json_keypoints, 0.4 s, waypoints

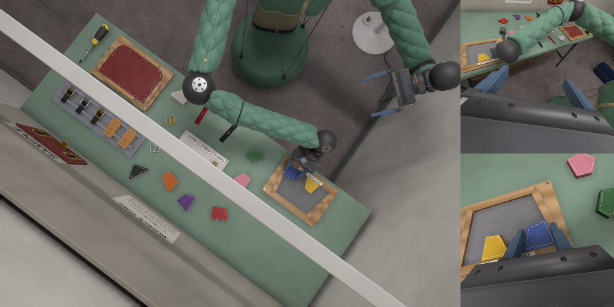R 862 85 31, 60 -38 -71, -53 -85 0, 52. L 589 264 294, 26 -80 -54, -93 -35 7, 110. Base. Camera 908 -179 1259, -8 0 -100, -12 99 1
{"right": {"points": [789.9, 130.6, 115.3, 880.8, 115.4, 30.5, 842.5, 54.8, 30.6]}, "left": {"points": [557.2, 360.1, 358.8, 528.1, 240.9, 299.1, 649.2, 287.0, 289.5]}, "base": [0.0, 0.0, 0.000]}

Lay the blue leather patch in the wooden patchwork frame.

{"right": {"points": [790.4, 130.9, 115.5, 884.7, 121.8, 30.1, 838.6, 48.5, 30.9]}, "left": {"points": [557.5, 360.6, 358.6, 528.4, 241.5, 298.8, 649.6, 287.5, 289.3]}, "base": [-0.3, 0.1, 0.000]}
